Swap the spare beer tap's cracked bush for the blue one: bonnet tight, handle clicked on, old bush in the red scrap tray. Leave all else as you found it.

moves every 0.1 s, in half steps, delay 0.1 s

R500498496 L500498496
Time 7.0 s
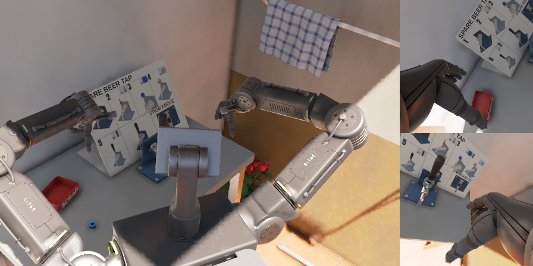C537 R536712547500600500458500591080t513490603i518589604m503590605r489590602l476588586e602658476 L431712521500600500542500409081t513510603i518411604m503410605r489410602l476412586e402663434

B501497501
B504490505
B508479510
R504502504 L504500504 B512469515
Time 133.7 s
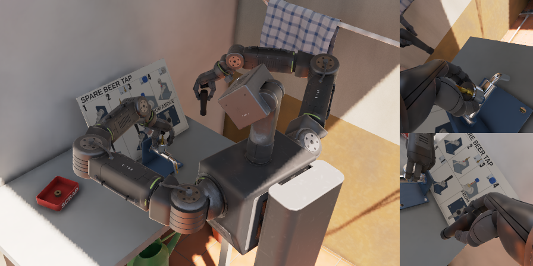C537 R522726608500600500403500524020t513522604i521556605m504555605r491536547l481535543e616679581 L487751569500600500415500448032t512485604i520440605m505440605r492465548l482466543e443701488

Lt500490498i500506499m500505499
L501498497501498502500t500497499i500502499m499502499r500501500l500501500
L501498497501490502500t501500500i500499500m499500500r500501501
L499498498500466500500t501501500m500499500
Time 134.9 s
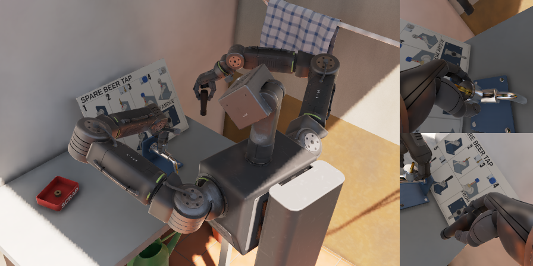C537 R522725608500600500403500524020t513522604i521556605m504555605r491536547l481535543e616679581 L486752568500600498503498400041t513488604i520435605m504435605r492466549l482467544e445684488

L500496500503358501500r500500503l500500501e582460582
L502498499502358504500r500500503l500500503e612436589
L501496497500356504500r500500503e634430589
L500496496500356504500i500499500l500500503e637448581
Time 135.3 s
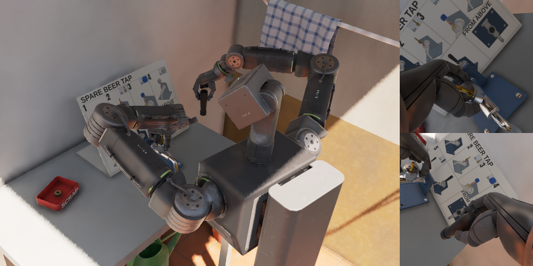C537 R522725608500600500403500524020t513522604i521556605m504555605r491536547l481535543e616679581 L486752569501600500574499433040t513487604i520435605m505435605r492466553l482467547e461675501

L499496494499356503500r500500502e646460572
L502496495499374503500e639472558
L503496496501416502500l500500501
hold
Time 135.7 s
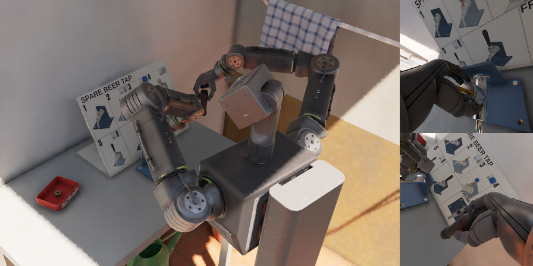C537 R522725608500600500403500524020t513522604i521556605m504555605r491536547l481535543e616679581 L486752569500600500600500505041t512488604i520434605m505435605r492466555l482467549e483669511

hold
L500498496
hold
hold
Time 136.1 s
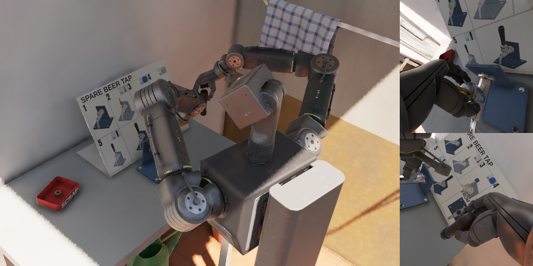C537 R522725607500600500403500524020t513522604i521556605m504555605r491536547l481535543e616679581 L486751569499600500599500516041t512488604i520434605m505435605r492466555l482467550e484669512

hold
L501498497500502500500t500495500i500504500m500504500
L498498496500504500500i500505500
L498498496500506500500t500495500m500504500
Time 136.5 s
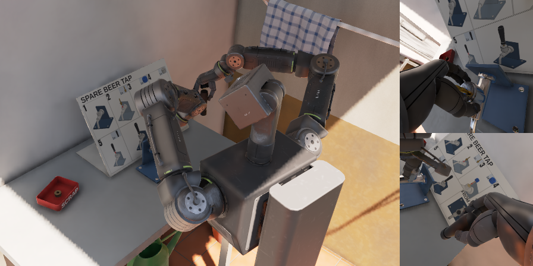C537 R522725608500600500403500524020t513522604i521556605m504555605r491536547l481535543e616679581 L486751569499600500599501515037t513486604i520436605m505437605r492466555l482467550e484669511

L498500496500514500500t500501500i500504500m500504500
L500500496500544500500i500504500m500505500e454508485
L501500497500582500500t500496500i500501500m500501500e415518469
L499498498500614500500t500487498i499503499m500503499r500500499l501500499
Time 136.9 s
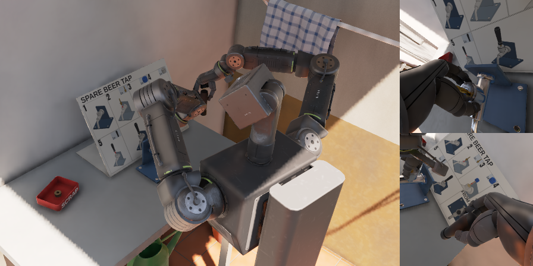C537 R522725608500600500403500524020t513522604i521556605m504555605r491536547l481535543e616679581 L486751569499600500600501501035t513487605i520439605m505440605r492466555l482467550e478670509

L500498500500626500500t501481496i499507498m500507497r500500497l501500498
L501498497500614500500t501480495i499509498m500509497
L503498496500592500500t501479495i499510498m500509497l500500498e421520450
L501498497500576500500r500500498l500500498e419540455
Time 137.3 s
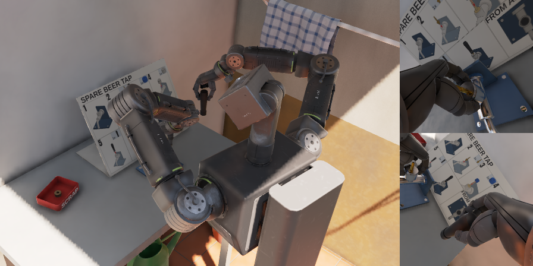C537 R522725607500600500403500524020t513522604i521556605m504555605r491536547l481535543e616679581 L486751569499600500578501438032t513484604i520439605m505440605r492466553l482467548e464670500

L501496497500568500500t500481496m500510497r500500498
L501496497502566499500t500487498i499507499m500507498r500500498l500500498
L501498497502566499500r500500498
L501498497499566498500t500484497i499508499m500508498r500500498l500499498
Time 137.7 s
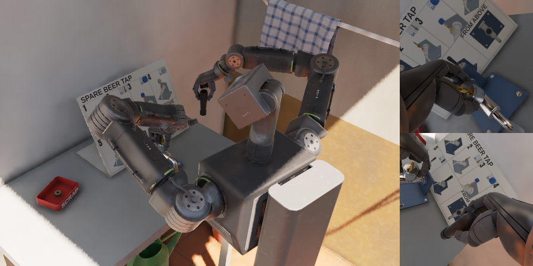C537 R522726608500600500403500524020t513522604i521556605m504555605r491536547l481535543e616679581 L486751569499600500547501412032t513484605i520439605m505440605r492466550l482467545e453675493

L501498497499566498500t500486497i499507499m500507498r500500498
L501498497500566500500r500499498
L501498497500566500500l500499499
L500498496500566500500
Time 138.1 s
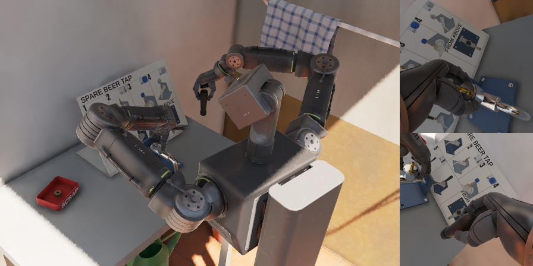C537 R522725608500600500403500524020t513522604i521556605m504555605r491536547l481535543e616679581 L486751569499600500509500400032t513484605i520439605m505440605r492465548l482466544e449677488

L500498496499566498500t500485497i499508498r499499499
L501498497502564499500t500487497
L501498497502566499500t500485497m500508497
L500498496500566500500t501482496i499509498m500509497
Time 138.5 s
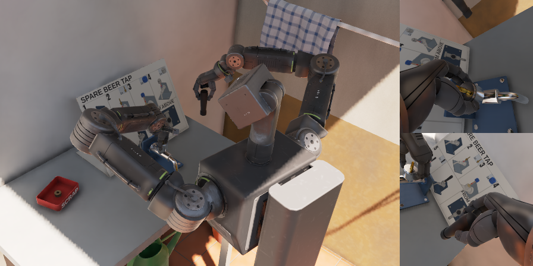C537 R522726608500600500403500524020t513522604i521556605m504555605r491536547l481535543e616679581 L486751569499600500472500404032t512484605i520440605m505440605r491464547l482465543e445681485

L500498496500566500500t501486497i499507499m500507498
L500498496500566500500t501484497m500508498
L500498496500568500500t500486497m500507498
L500498496500568500500t500484497i499508498m500508498e502560521
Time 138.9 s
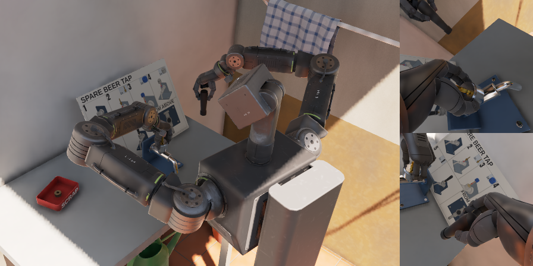C537 R522725608500600500403500524020t513522604i521556605m504555605r491536547l481535543e616679581 L486751569499600500438499422032t513484605i520439605m505440605r491464547l482465543e442692485

L501498497500564500500t500483496i499510498m500509497
L503498496502546499500t500481495i499511497m500510496
Lt499484496i499509498m501508497
Lt499486497i499507498m501506498
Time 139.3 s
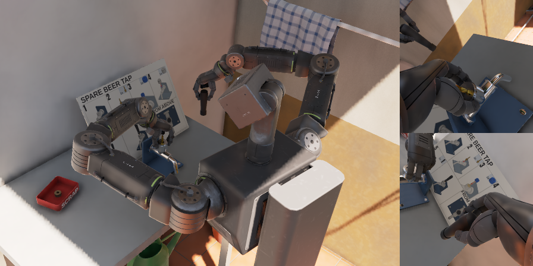C537 R522726608500600500403500524020t513522604i521556605m504555605r491536547l481535543e616679581 L487751569500600500416500446032t513484605i520440605m504440605r491464547l482465543e443699488

L500496496
Lt499484497m500507498
Lt500482496i499509498m500508497
L500498496500498500500t500491499i500504500m500504499
L500498496500496500500t500501500i500501500m501500500
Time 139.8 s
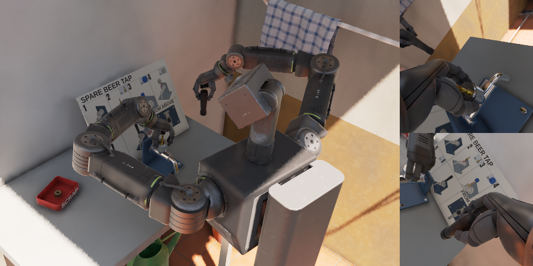C537 R522725608500600500403500524020t513522604i521556605m504555605r491536547l481535543e616679581 L487751569500600500415500448032t513484604i520440605m505440605r491464547l482465543e443699488

L500498496500494500500t500501500i500499500m500499500
Rt500512497 L500498496500494500500t500502500i500498500m500499500
L499498498500472500500t500502500i500498500m500498500e498476492
L499498498499430503500t500503500i500497500m500497500
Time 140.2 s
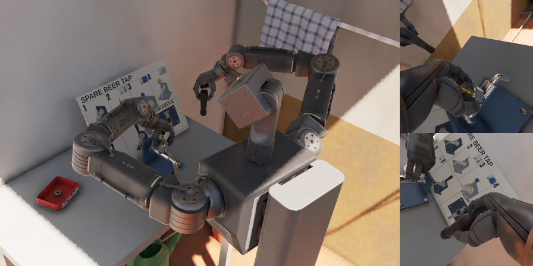C537 R522725608500600500403500524020t513522604i521556605m504555605r491536547l481535543e616679581 L487751569500600500417500445037t513487605i520438605m505438605r491464547l482465543e443697488

L499498498501398502500t500502500e514390484
L500496496502390499500t501500500m500498500r500502502l500501503
L502496495504394498500t500499500r500502505e548380507
L502498495501390497500i500499500l501502505e540430518
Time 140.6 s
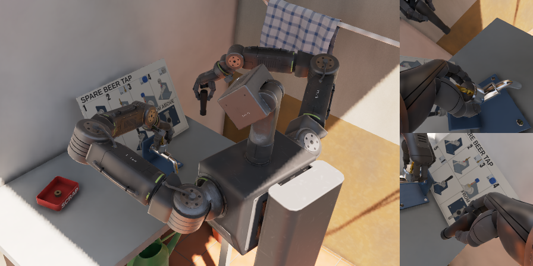C537 R522725607500600500403500524020t513522604i521556605m504555605r491536547l481535543e616679581 L486751569498600499458499409041t513488605i520435605m505435605r491466548l482466545e447678486

L501498497502378499500m500499500
L498498501504366500500r500500502l501501503
L498496501505360502500
L500496500505386502500r500500502e539516556
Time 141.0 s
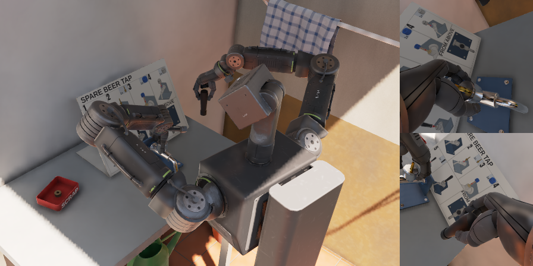C537 R522725608500600500403500524020t513522604i521556605m504555605r491536547l481535543e616679581 L486752569500600499527499404041t513488605i520434605m505434605r491466553l482467549e453674492

L501494497504430503500
Lr500500502l500500501
hold
hold
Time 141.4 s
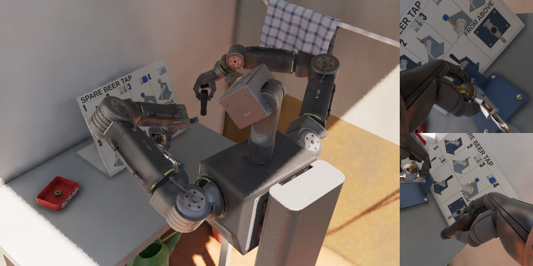C537 R522726608500600500403500524020t513522604i521556605m504555605r491536547l481535543e616679581 L486751569500600501563501422041t513488605i520434605m505434605r491467555l482468550e456676497

L501500497
L501500497500502500500t500496500i500504500m500504500
Rt502512497 L501500497500512500500t500495500i500505500m500505500
L499498498500526500500t500495500i500505500m500505500
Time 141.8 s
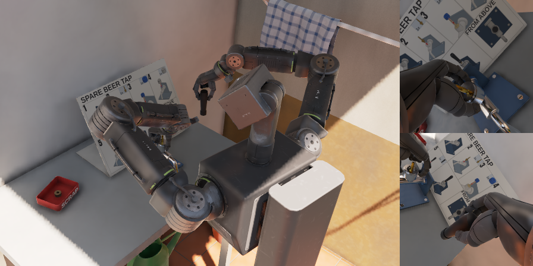C537 R522725608500600500403500524020t513522604i521556605m504555605r491536547l481535543e616679581 L486751569499600500562501422037t513486605i520436605m505436605r491466555l482468550e456676497

L499498498500542500500t500500499i500505500m500505500
L499498498500556500500t500496499i499502499m500502499
L500498496500564500500t500487498i499504499m500504498r500499498l500500498
L502498495500568500500t501479496i499507498m500507497r500500497l501500498
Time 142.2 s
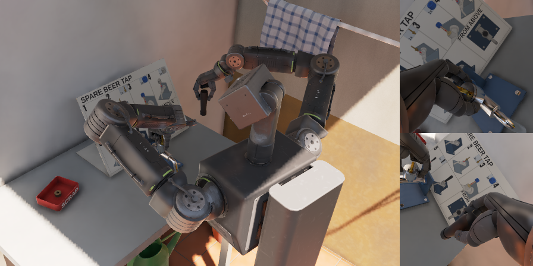C537 R522725608500600500403500524020t514522604i521556605m504555605r491536547l481535543e616679581 L486751569499600500541500409034t513486604i520439605m505439605r491466555l482467550e452677492

L500498496500568500500t500479495i499508498m500508497l501500498e473508469
L499500498500568500500t499480495i499510498m500510497r500500498l501500498
L499500498499568498500r500500498l501500498
L499500498499568498500t498481495r500500498l500500498
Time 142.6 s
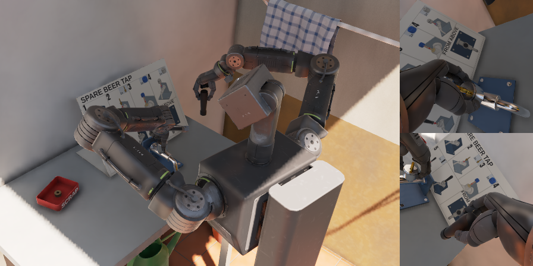C537 R522725607500600500403500524020t514522604i521556605m504555605r491536547l481535543e616679581 L486751569499600500503500400031t515483604i520439605m505439605r491466552l483467547e447678487

L499498498502568499500r500500498l500500498
L501498497502568499500
L501498497502570499500t496481495r500499498l500499498
L501498497500570500500
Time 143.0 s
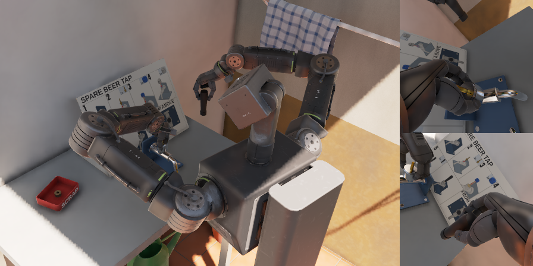C537 R522725608500600500403500524020t514522604i521556605m504555605r491536547l481535543e616679581 L486751569499600500464500407031t517483604i520439605m504440605r492466550l482467545e444684485

L501498497500570500500t493481495m501508498r500499498
L501498497500566500500e494566514
L501498497502554499500t490480495r500499499l500499499
L499500498500498500500
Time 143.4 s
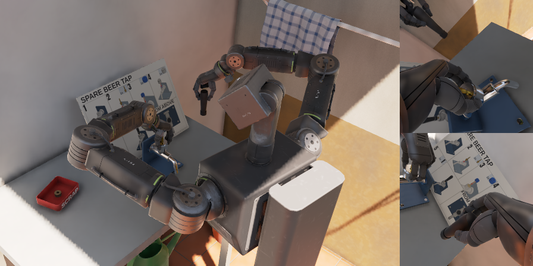C537 R522725607500600500403500524020t514522604i521556605m504555605r491536547l481535543e616679581 L487751569499600500432499427031t519483604i520441605m505439605r492465548l482466544e442694486

Lt489481495i500507499m500509497r500499499
Lt488481494l500499499
hold
hold
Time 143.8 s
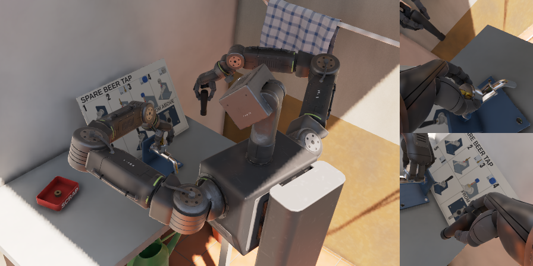C537 R522725607500600500403500524020t514522604i521556605m504555605r491536547l481535543e616679581 L487751568499600500435499424030t516483605i521442605m505439605r492464547l482465543e442692485

L494498501500500500500t495483496i499504499
Rt501517495i499490497m500492497 L494496501t496492499i500502500m500504499
Rt501520494i498489497m500491497 L494496501502500499500t499500500i500499500m500499500
R497496495 L494490501t499501500
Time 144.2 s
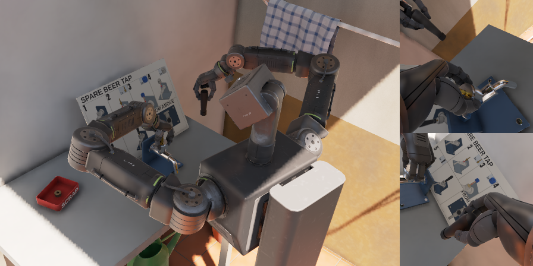C537 R522725607500600500403500524019t514523604i521556605m504554605r491536547l481535543e616679581 L487751568500600500435500424031t517484605i521441605m505438605r492464547l482465542e442692485

R483488479 L496464500500500500500t498501500i500499500m500498500
R467478461 L498432496t499501500i500499500m500498500
R449466438 L495398482t500503500i499497500m500496500e500452478
R435458423 L488382463t499506500i499491500m500494500r500500503l500500502e495446462
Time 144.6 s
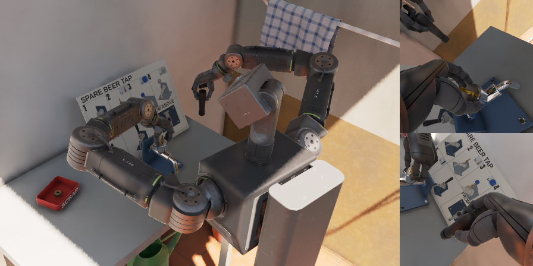C537 R519724604500600500403500524019t513523604i521556606m504555605r491536547l481535543e613676581 L486744569500600500435500424036t516486605i521439606m505436606r492464547l482465542e442689484

R425454412 L474396430t498505500i499492500r500501503l500501503e481452431
R420456408 L461424401t498502500r500502506l501502505
R418462407 L454464382r500500503l500501503
R417466405 L453492380t499500500r500500503l501502503
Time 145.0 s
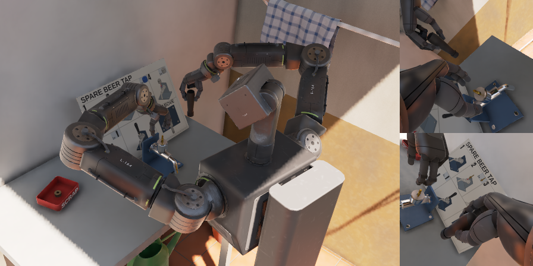C537 R506716590500600500403500524019t513523604i521556606m504555605r491536547l481535543e602666579 L482728558500600501436500424048t514491605i520431606m505431605r492466552l482466547e437682469

R418478404 L459508395l501501502
R421492410e413468483 L469514417r500500502l501501502e482516420
R435514423e424508505 L483512448
R450534440e437550530 Lr500500501
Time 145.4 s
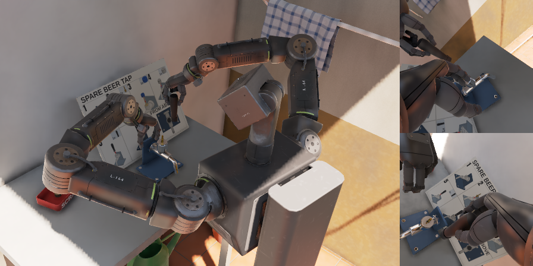C537 R492713575500600501403500524019t513523604i521556606m504555605r491536547l481535543e588660576 L475729541500600501436501424048t513491605i520431606m505431605r492465554l483468549e434685454

R470546463e457562535 Lr500501501
R485544483e473552527
R496530493
L503498496
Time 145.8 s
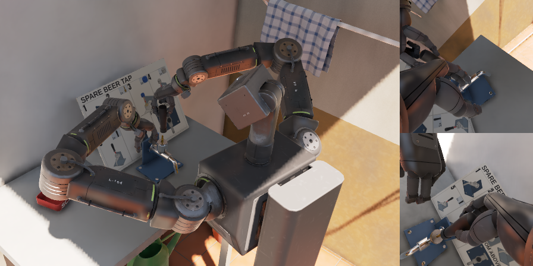C537 R486720569500600500403500524019t513523604i521556606m504555605r491536547l481535543e582669581 L474730539500600500435500424048t513491605i520431606m505431605r492466555l483468550e433685453

R503504496
hold
R502500499
hold
